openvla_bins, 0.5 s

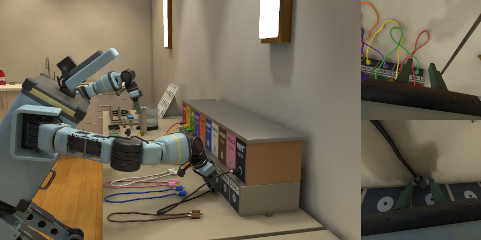R 131 267 1446, 44 81 40, -48 -17 86, 38. L -235 -52 2046, 26 94 23, -21 -18 96, 38. Base. Camera 557, -1 -98 -19

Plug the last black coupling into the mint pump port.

128 133 129 126 128 127 1 128 128 128 128 128 128 88 128 128 128
